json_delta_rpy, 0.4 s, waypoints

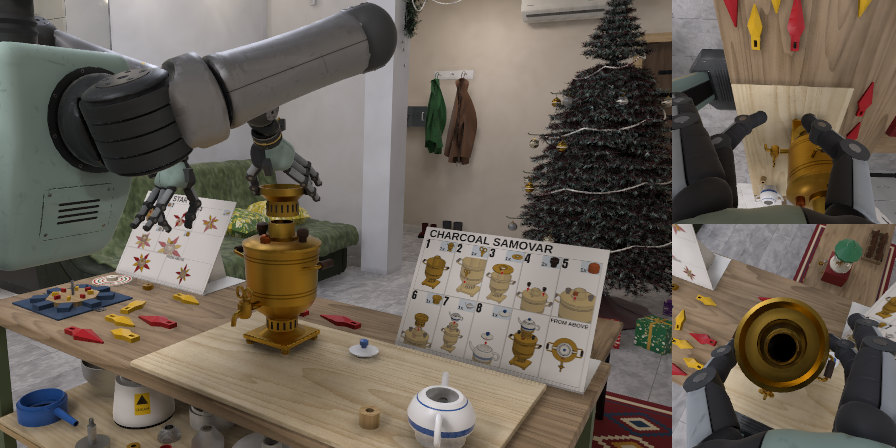R 621 -12 372, 60 24 -76, 42 -91 5, 94, tips 0 -58 145, 23 77 145, 0 53 147, -23 78 145. L 525 224 280, 0 -1 -100, 100 -5 0, 40, tips 0 30 145, 23 -100 131, 0 -28 146, -23 -100 131. Base. Camera -381 -818 536, 82 54 -19, 55 -83 1

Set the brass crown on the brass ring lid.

{"right": {"position": {"x": -0.5, "y": 2.0, "z": -5.0}, "rotation": {"roll": -0.2, "pitch": 0.0, "yaw": 0.0}, "grip": 0.62, "thumb": {"thumb_x": 0.0, "thumb_y": 16.3, "thumb_z": 1.0}, "index": {"index_x": 0.0, "index_y": 0.1, "index_z": -0.1}, "middle": {"middle_x": 0.0, "middle_y": -25.5, "middle_z": -1.1}, "ring": {"ring_x": 0.0, "ring_y": -0.4, "ring_z": 0.2}}, "left": {"position": {"x": 0.0, "y": -0.5, "z": 0.1}, "thumb": {"thumb_x": 0.0, "thumb_y": -0.3, "thumb_z": 0.7}, "index": {"index_x": 0.0, "index_y": -2.5, "index_z": -2.4}, "middle": {"middle_x": 0.0, "middle_y": 0.2, "middle_z": -0.1}, "ring": {"ring_x": 0.0, "ring_y": -2.5, "ring_z": -2.4}}, "base": {"forward": 0.0, "left": -0.1, "turn_left": 0.0}}
